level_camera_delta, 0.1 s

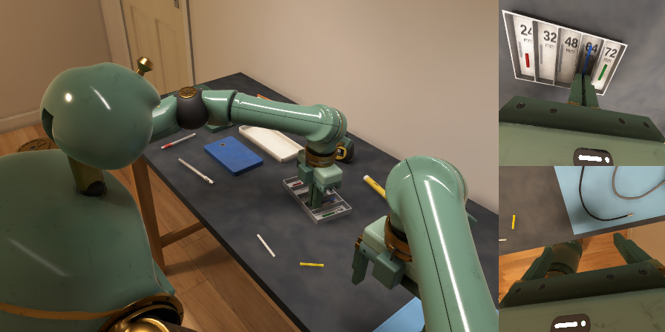R 203 509 371, 0 100 0, 59 0 -81, 110. L 152 636 741, 0 100 0, 43 0 -90, 3. Camera 659, 0 58 81, 100 0 0

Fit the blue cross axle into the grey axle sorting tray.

R500500500 L500507499500500500497
